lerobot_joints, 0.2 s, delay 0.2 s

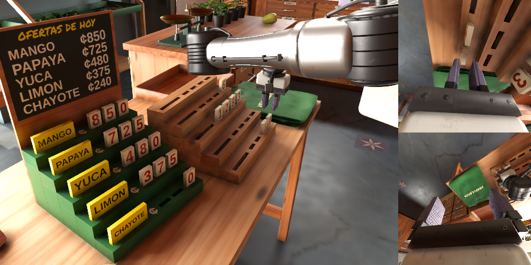R joints 121 63 -96 130 -65 98 -113, 359 -269 429, 0 0 -100, 0 100 0, 94. L joints 76 8 -99 91 76 -80 18, 460 -61 114, 0 0 -100, 92 39 0, 22. Torso joints 467. Camera -179 747 573, 68 -54 -49, -62 -78 1
{"right_j1.pos": 121.1, "right_j2.pos": 63.1, "right_j3.pos": -95.8, "right_j4.pos": 129.6, "right_j5.pos": -65.1, "right_j6.pos": 97.9, "right_j7.pos": -112.5, "right_grip.pos": 100, "left_j1.pos": 76.3, "left_j2.pos": 7.8, "left_j3.pos": -98.6, "left_j4.pos": 90.9, "left_j5.pos": 76.0, "left_j6.pos": -80.1, "left_j7.pos": 18.4, "left_grip.pos": 23, "t1.pos": 466.5}

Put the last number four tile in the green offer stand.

{"right_j1.pos": 121.1, "right_j2.pos": 63.1, "right_j3.pos": -95.8, "right_j4.pos": 129.6, "right_j5.pos": -65.1, "right_j6.pos": 97.9, "right_j7.pos": -112.5, "right_grip.pos": 100, "left_j1.pos": 72.6, "left_j2.pos": 7.1, "left_j3.pos": -100.4, "left_j4.pos": 87.8, "left_j5.pos": 72.7, "left_j6.pos": -77.2, "left_j7.pos": 17.5, "left_grip.pos": 0, "t1.pos": 466.5}
